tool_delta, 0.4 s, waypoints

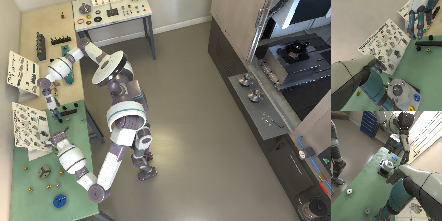R -947 1613 1040, 0 100 0, 20 0 -98, 106, tips 21 -7 154, 30 117 157, 6 122 155. L -879 1623 744, 0 100 1, 97 0 -24, 119, tips 22 13 152, 30 -127 154, 6 -127 154. Base. Camera 1805, -4 84 53, 100 5 0

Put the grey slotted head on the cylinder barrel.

R500500500500500500501t500500500i500505498m500500500 L377429546500500513495t500497501i500502500m500503500 B500500500
